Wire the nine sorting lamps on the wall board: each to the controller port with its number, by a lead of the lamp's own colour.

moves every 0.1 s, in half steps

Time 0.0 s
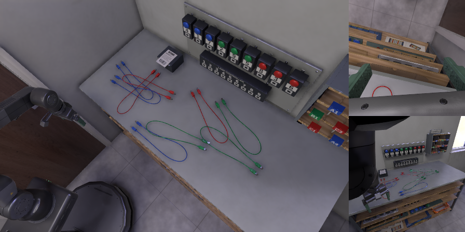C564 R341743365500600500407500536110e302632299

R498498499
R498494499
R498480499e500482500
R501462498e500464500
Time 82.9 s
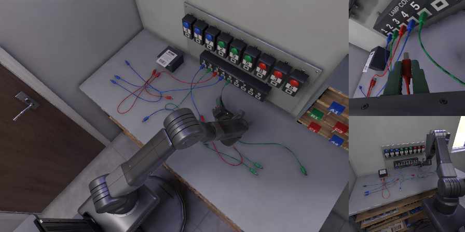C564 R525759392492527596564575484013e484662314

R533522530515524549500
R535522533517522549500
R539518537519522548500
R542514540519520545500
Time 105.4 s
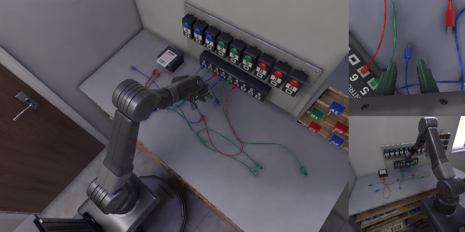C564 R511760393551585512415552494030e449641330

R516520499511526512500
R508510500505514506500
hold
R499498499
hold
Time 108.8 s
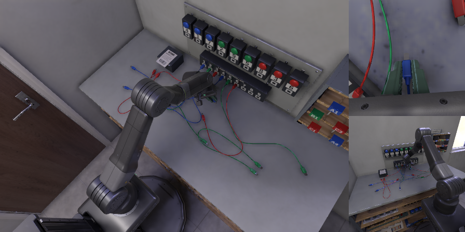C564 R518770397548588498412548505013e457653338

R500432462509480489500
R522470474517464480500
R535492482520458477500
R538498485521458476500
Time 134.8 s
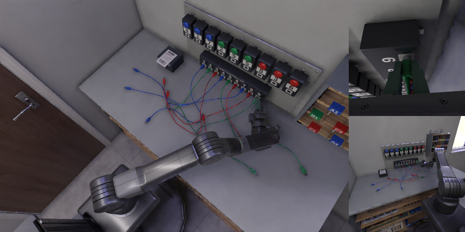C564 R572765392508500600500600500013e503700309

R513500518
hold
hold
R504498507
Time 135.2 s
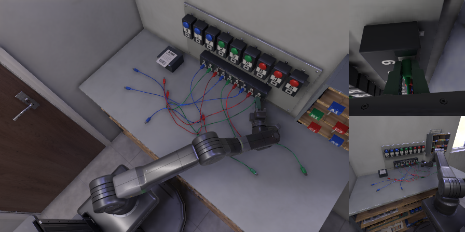C564 R573765393508500600500600500013e503701309

R501498504
R497500500
R496500498
R494498497
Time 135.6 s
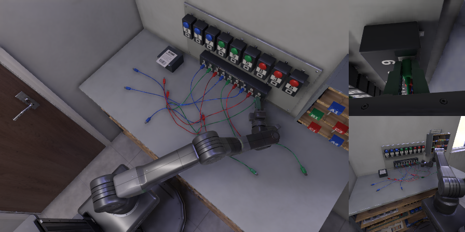C564 R573765393509500600500600500013e503700309

hold
hold
R496500498500498500517
hold
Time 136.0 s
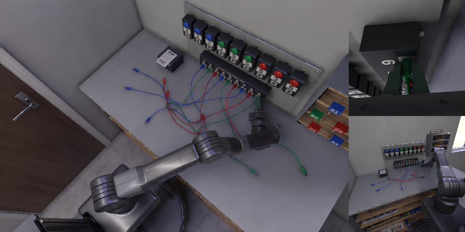C564 R573765393509500600500600500013e503700309

hold
hold
hold
hold
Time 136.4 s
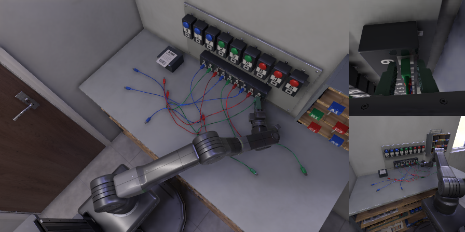C564 R573766393509500600500600500030e503700309

R495496483500500500490
R492494450
R487494423494500497500
R482496409486500494500
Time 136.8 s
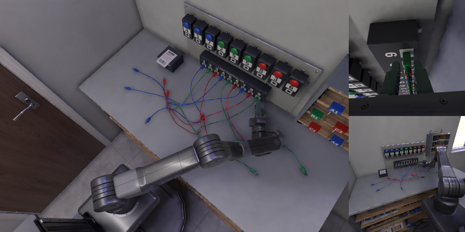C564 R571765383509502600501600498020e504695304

R470494416474494486500
R455492433461488478500
R442490448455484474500
R433490459453480472500
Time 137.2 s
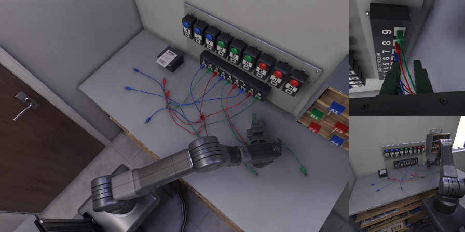C564 R563764367505526596516595474020e499677298

R425488468455476474500
R421486475456472472500
R419486479459468470500
R419486485460466471500
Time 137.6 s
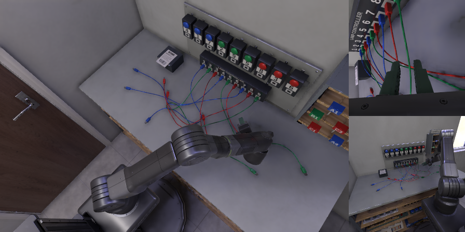C564 R547762361496555583542577452020e487659300

R418488488463464471500
R421490491466462471500
R423492492467460473500
R427492494469458474500
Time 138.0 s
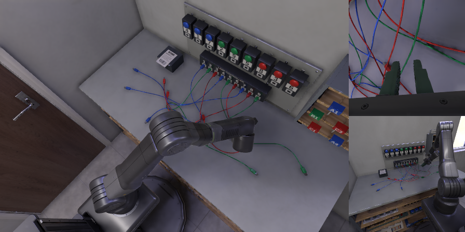C564 R530760358489576564570552451020e474646305

R431496495470458473500
R437500496473458473500
R442504496474456475500
R448508496474454478500
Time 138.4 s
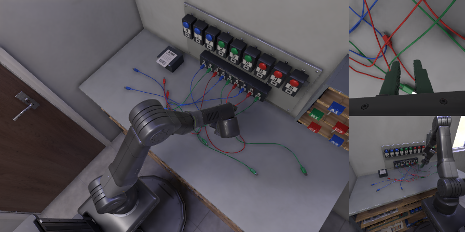C564 R516760357488590543591527469020e462639311

R453512496474454478500
R459518497476454479500
R468522497477456480500
R478526496478456482500
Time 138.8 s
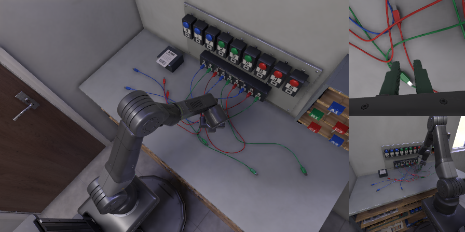C564 R508764357492597522600508500020e455638317

R486528496482462484500
R490528495484470488500
R496520496490480492500
R499508499496490496500
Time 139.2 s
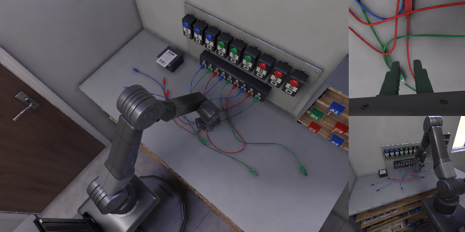C564 R506770356498600509597500523020e454640323

R499500499499498499500
hold
hold
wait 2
R500500497
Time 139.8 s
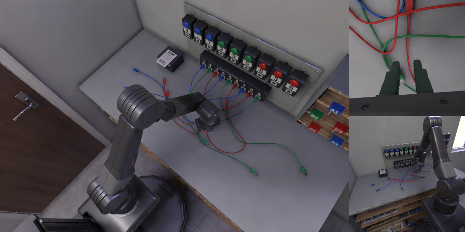C564 R506770356498600508597500524020e454640323

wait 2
R499498499
hold
R499504499
R499536499
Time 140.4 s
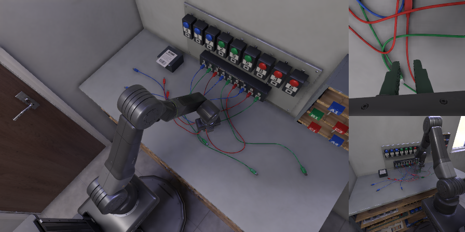C564 R506770356498600508597500524020e454640323

R499566499
R499568499
R496554498
R496536498
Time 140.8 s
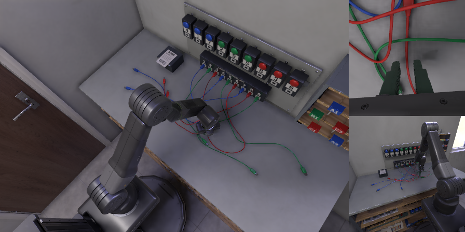C564 R506784356498600508597500524020e460648329

R499524499
R500510500
R499502499
R499502499500500500494
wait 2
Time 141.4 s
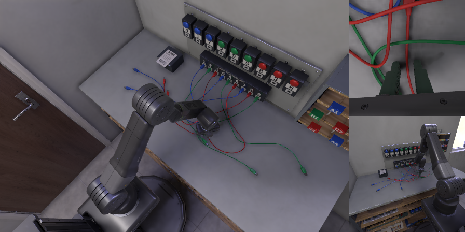C564 R506787356498600508597500524020e462650330

hold
hold
R499502499500500500495
hold
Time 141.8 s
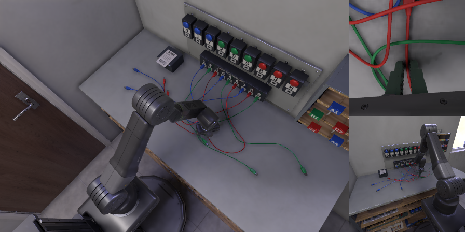C564 R506787356498600508597500524009e462650330

R499502499500500500497
hold
R499502499500500500497
hold
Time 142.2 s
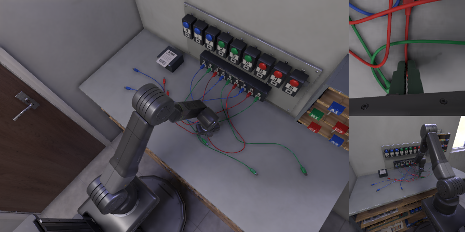C564 R506787356498600508597500524003e462650330

hold
hold
hold
R503480492501500499504
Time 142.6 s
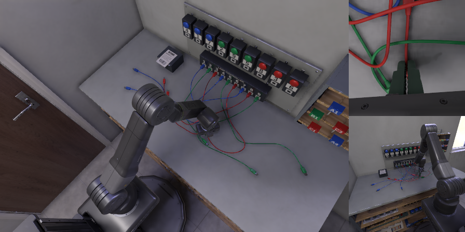C564 R506787356498600508597500524003e462650330

R512462484502502496500
R524462470
R536478459497504497500
R542486457497504497500
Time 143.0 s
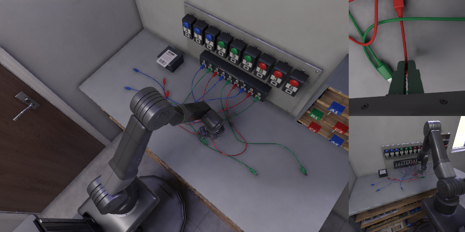C564 R512780349501600508598498521003e462646325

R540490455497502497500
R538496452496502496500
R535506449
R534510451496502498500
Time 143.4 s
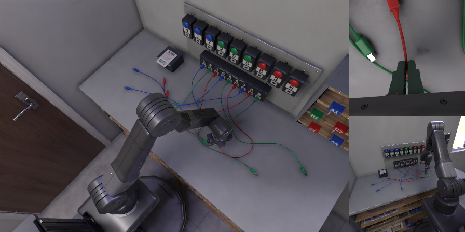C564 R521781338503600506598496520003e466647319

R535510449496502498500
R535510449497502497500
R532512452497502497500
R527518459496500498500
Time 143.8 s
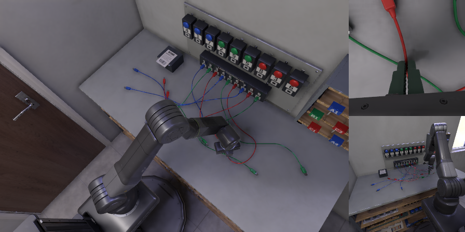C564 R528783329504600504598495519003e472649315

R521524470497498500517
R511516485
R503504494
hold
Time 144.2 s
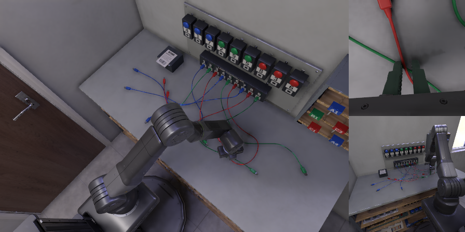C564 R532786325504600503598496520020e476652313

hold
hold
R494496500
R494472500
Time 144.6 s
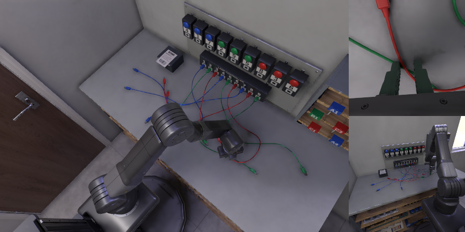C564 R531785325504600502598496520020e476652313

R496450498
R497458500
R497484500
hold
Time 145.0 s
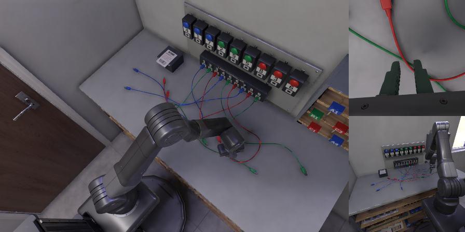C564 R531779325504600502598496520020e472648312

hold
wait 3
R496498501
hold
hold
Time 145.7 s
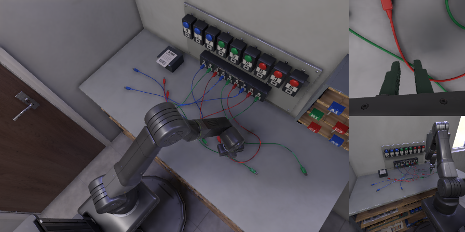C564 R531779325504600502598496520020e472648312

hold
R496490504511500506510
R491478508522500512500
R487464515533498516500
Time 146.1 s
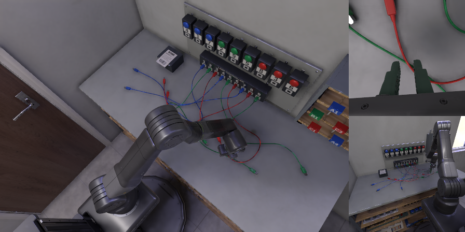C564 R530776326498599513598500520025e472647309

R482454525543496518500
R480452532549494515500
R480454537552492512500
R480466537550492511500
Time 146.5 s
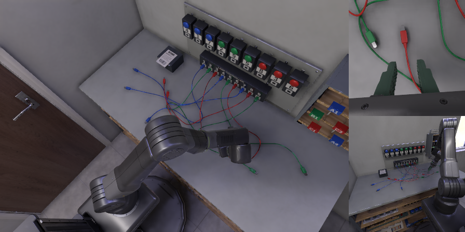C564 R526766333486587547597502525030e473644300

R483482535546494509500
R487498528539496508500
R489506521529498506500
R492504512517500504500
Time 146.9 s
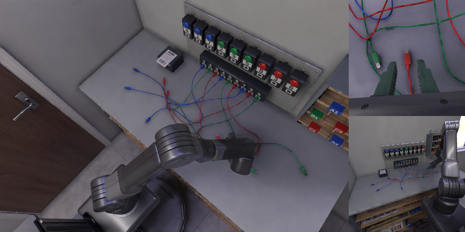C564 R524766339481572567596500528030e479648295

hold
hold
hold
R491530519500498500496
R485558540500496500500
